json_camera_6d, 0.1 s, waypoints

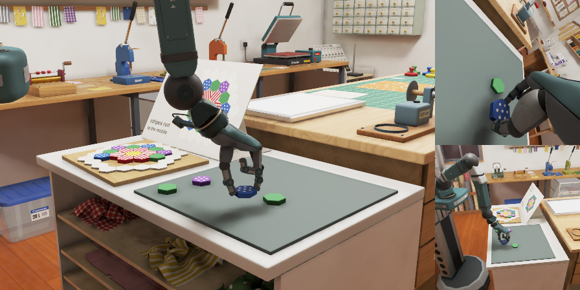R 57 85 998, 10 99 10, 93 -13 35, 25, tips 15 19 125, 15 72 126, 6 44 65. Base. Camera 399, -1 -97 -25
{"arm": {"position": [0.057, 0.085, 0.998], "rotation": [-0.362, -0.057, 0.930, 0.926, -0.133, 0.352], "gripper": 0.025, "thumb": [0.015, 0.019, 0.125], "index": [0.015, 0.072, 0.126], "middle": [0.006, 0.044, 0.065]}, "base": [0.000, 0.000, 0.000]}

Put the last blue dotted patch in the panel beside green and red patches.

{"arm": {"position": [0.029, 0.072, 1.049], "rotation": [-0.457, -0.050, 0.888, 0.880, -0.169, 0.444], "gripper": 0.010, "thumb": [0.016, 0.027, 0.124], "index": [0.016, 0.066, 0.124], "middle": [0.006, 0.044, 0.065]}, "base": [0.000, 0.000, 0.000]}
